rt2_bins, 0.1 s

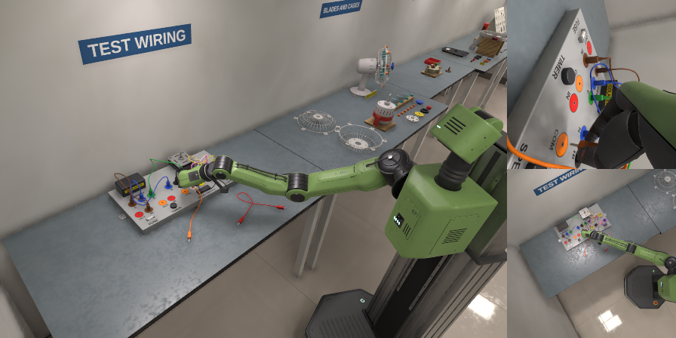R 719 -497 74, 14 -68 -72, 98 19 1, 0, tips 17 36 124, 16 58 125, 7 45 63, -10 43 56. Base. Camera 771 548 957, -24 -76 -61, -97 23 9

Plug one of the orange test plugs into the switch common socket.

0 128 127 126 128 128 128 255 128 128 128 128 128 128 128 128 128 128 128 128 128 128 128
